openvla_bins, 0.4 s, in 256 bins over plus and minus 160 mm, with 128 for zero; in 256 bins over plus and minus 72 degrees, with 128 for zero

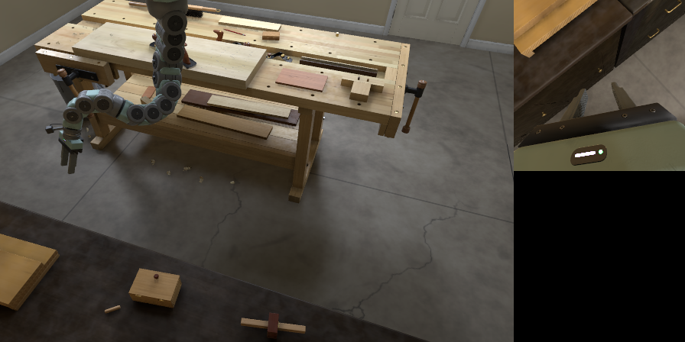R -794 -18 1521, -32 84 43, -71 -52 48, 55. Base. Camera 1993, 0 -69 -73

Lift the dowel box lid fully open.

128 128 128 128 128 128 127 143 175 144
